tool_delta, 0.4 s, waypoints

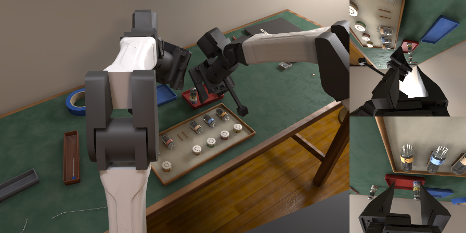R 96 642 733, -26 83 50, -88 1 -48, 64. L -18 527 662, 45 66 60, -80 0 59, 45. Camera 686, -2 70 71, 100 3 0

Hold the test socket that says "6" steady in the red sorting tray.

R503500503 L500500500500500500500
